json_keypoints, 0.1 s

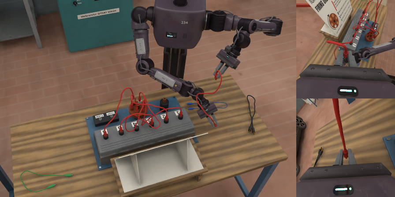R 495 272 66, 49 57 -66, 35 -82 -45, 14. L 440 226 420, 44 -46 -77, -72 -69 0, 14. Base. Camera 1649 -6 1590, -65 -7 -76, -11 99 1
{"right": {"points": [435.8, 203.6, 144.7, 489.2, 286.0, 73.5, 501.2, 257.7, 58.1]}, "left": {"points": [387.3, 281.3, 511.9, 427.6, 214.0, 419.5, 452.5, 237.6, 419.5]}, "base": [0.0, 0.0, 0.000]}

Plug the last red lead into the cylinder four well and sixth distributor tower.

{"right": {"points": [398.0, 186.2, 155.7, 451.1, 265.4, 82.1, 459.1, 249.3, 73.3]}, "left": {"points": [394.9, 318.8, 505.0, 430.6, 250.2, 412.7, 447.0, 261.7, 412.6]}, "base": [-0.1, 0.0, 0.000]}
